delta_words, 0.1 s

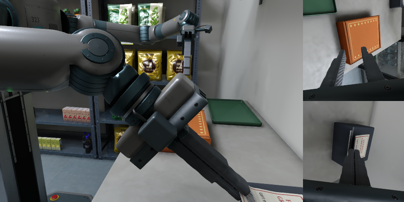R 119 200 261, 76 64 -12, 64 -77 -10, 0. L 137 121 852, -10 73 -67, -11 -68 -72, 36. Base. Camera 1166, 0 28 96, 100 0 0

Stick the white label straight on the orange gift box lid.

R left 4 up 19 tipaway 0 open 1 L right 0 B500500500
